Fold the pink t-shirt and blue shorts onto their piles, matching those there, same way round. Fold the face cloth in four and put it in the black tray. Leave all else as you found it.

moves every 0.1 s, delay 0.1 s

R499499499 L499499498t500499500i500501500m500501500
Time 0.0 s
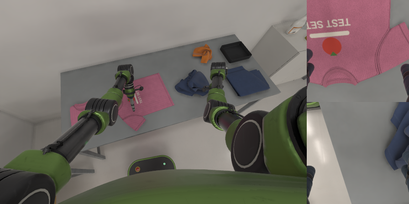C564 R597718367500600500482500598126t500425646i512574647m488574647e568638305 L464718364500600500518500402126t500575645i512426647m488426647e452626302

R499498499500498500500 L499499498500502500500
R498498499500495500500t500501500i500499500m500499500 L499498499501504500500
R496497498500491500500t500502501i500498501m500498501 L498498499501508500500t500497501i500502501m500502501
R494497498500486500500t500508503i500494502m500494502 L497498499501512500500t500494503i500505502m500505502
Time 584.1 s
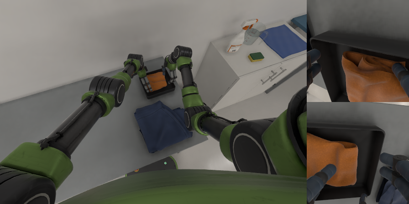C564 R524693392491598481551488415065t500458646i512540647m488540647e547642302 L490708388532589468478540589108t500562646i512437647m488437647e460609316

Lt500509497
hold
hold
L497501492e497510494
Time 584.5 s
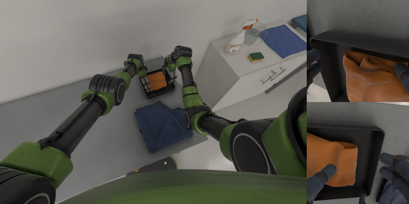C564 R524693392491598481551488415065t500458646i512540647m488540647e547642302 L490708388532589468478540589111t500565645i512437647m488437647e460608317

L496499492e495522485
L494496490499499500500e493537476
L492492488500499501500t500505499e492540470
L492489487502499502500t500502500
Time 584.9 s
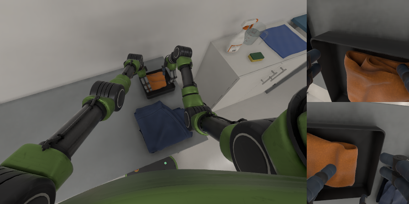C564 R524693392491598481551488415065t500458646i512540647m488540647e547642301 L489707386532589468478540589116t500570644i512437647m488437647e458619308

R499499498 L493485487504499502500t500497501m500501499
L496482489506499503500t500494502m500501500
L498481491507499503500t500485503i500507501m500507501
L501481494508499503500t500492501i500504499m500505500
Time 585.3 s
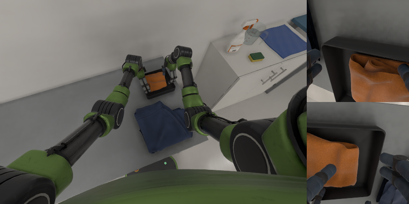C564 R524693392491598481551488415065t500458646i512540647m488540647e547642301 L488703383530592474476534591112t500567645i512437647m488438647e457631297

L502482495508499503500t500495500i500503499
L504483497509500504500t500497499i500503499m500503499
L505483498509499504500t500499500i500501500m500501500
L507484499509499504500t500489501i500508501m500508501
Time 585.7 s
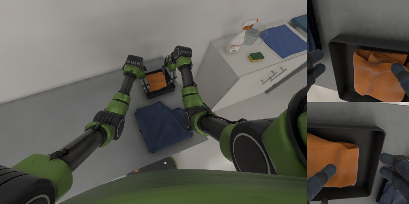C564 R524693392491598481551488415065t500458646i512540647m488540647e547642301 L488697382527595482474525593099t500559645i512442647m488444647e457635291

L509486500508499503500t500495500i500505500m500505500
L509489500507500502500t500496500i500504500
L507491501505500502500t500498500i500502500m500502500
L504494500504500501500t500500499i500501500m500500499
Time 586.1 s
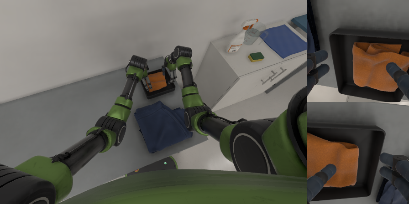C564 R524693392491598481551488415065t500458646i512540647m488540647e547642301 L491693383523597492472514595086t500552646i512448647m488449647e458638287

Lt500497500i500503500m500503500
L500499499t500501500i500501500m500499500
Lt500501500m500499500
hold
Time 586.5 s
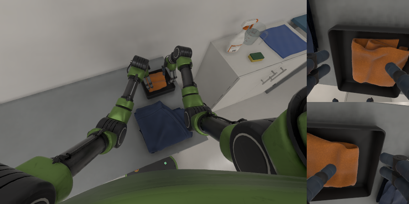C564 R524693392491598481551488415065t500458646i512540647m488540647e547642301 L492691383522597495472511595085t500552646i512450647m488450647e459639286

hold
R500493497503500501500t500499500i500501500m500501500 L498493496501499501500
R499485495505499501500t500498500i500502500m500502500 L495487493503499503500
R499474492508499502500 L492477489505498505500
R497466490510498502500t500497500i500503500m500503500 L489470486507498506500
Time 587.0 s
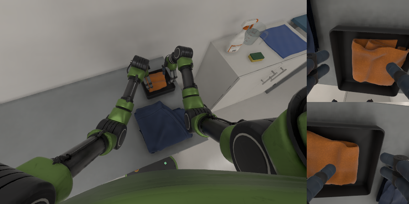C564 R524690391490598485551492414067t500457646i512541647m488541647e548643299 L491689382520598497471509595085t500552645i512450647m488449646e459639284

R496463487511498503500 L486467482507497506500
R494464485511497502500t500497500i500503500m500503500 L483468480507497506500
R492470484510497502500 L479473479506497506500
R490476483509497501500t500498500i500503500m500503500 L477478478506497506500
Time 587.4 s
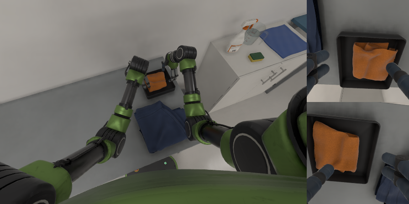C564 R523678388488599497553504416072t500454646i512544647m488544647e548647292 L486678377513599507468498595085t500552645i512450647m488449646e457643278

R488481482508496501500 L475482477505497505500
R487483480507496501500t500498500i500503500m500503500 L474484476505497504500
R484485479507496501500t500498500m500502500 L473485475504497504500
R482486478507496500500t500497500i500502500m500502500 L472485475504497504500i500499500
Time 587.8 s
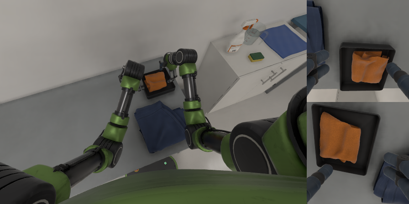C564 R519672382486599506557513419077t500453646i512547647m488547647e548649285 L478672369507599514465490593085t500552645i512450647m488449646e454647269

R480486477506495500500 L471486474504497504500
R478487476506495500500t500498500i500502500m500502500 L469487474504496504500
R475488474506495500500i500502500m500502500 L468488473504496503500
R473489473506495500500t500498500i500503500m500503500 L466489472504496503500t500501500m500499500
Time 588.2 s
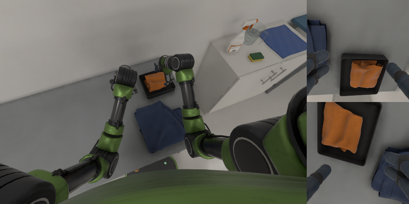C564 R511667374486598514562520424082t500450646i512549647m488549647e548652276 L466667360502598519461483590086t500552645i512449647m488449646e450651258

R471490472505495500500i500502500m500502500 L465490471503497503500
R469491471504494499500t500498500i500502500m500502500 L464491471503497503500i500499500
R467492470504494499500 L462492470502497502500m500499500
R465493469504494499500t500498500i500502500m500502500 L461493470502496502500t500501500
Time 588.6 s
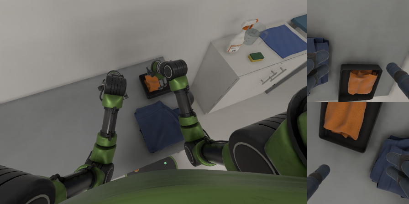C564 R502664366486597519566523429085t500448646i512551647m488551647e548653271 L455664352499597523459479588087t500553645i512449647m488449646e447653250

R463494468504494499500 L459494469502496501500i500499500m500499500
R461495467503494499500 L458495469502496501500t500501500m500499500
R462496467503494499500t500499500i500501500 L459496469502497501500i500499500
R464498469502494499500 L462497471501497501500m500499500
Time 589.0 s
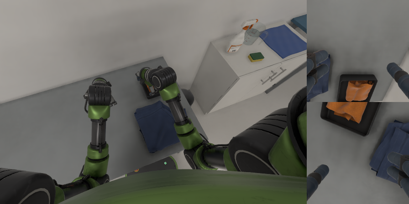C564 R489662355486597522571525435088t500447646i512552647m488552647e548653266 L441662341497597525455476586088t500553646i512448647m488448647e444654238

R471499475501495499500 L469498476
R477499481500496500500 L477499482500498500500
R487499489500498500500 L486499490
hold
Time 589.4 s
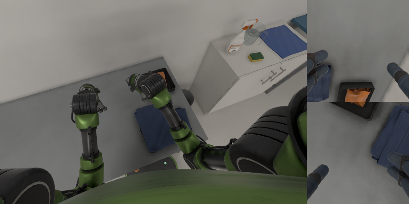C563 R479662347486596523575525439089t500446646i512552647m488552647e547653264 L430662334496597526453475585089t500553646i512448647m488448647e444653230

hold
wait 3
R501500499 L501500499
L502500499
hold
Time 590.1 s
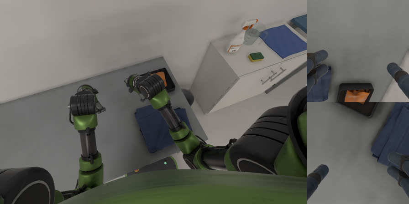C563 R478662347486596523575525439089t500446646i512552647m488552647e547653264 L429662333496597526452475584089t500553646i512448647m488448647e444653229

R501500499
hold
hold
hold
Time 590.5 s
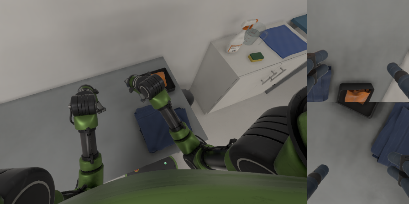C563 R478662347486596523575525439089t500446646i512552647m488552647e547653264 L430662333496597526452475584089t500553646i512448647m488448647e444653228

hold
hold
hold
hold
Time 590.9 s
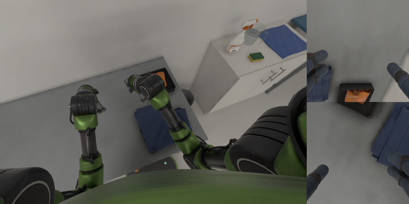C563 R478662347486596523575525439089t500446646i512552647m488552647e547653264 L430662333496597526452475584089t500553646i512448647m488448647e444653228

hold
hold
hold
hold
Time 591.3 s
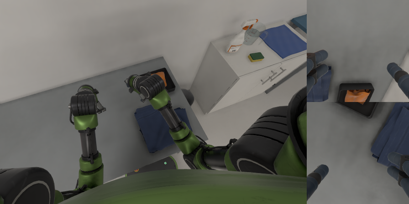C563 R478662347486596523575525439089t500446646i512552647m488552647e547653264 L430662333496597526452475584089t500553646i512448647m488448647e444653228

done
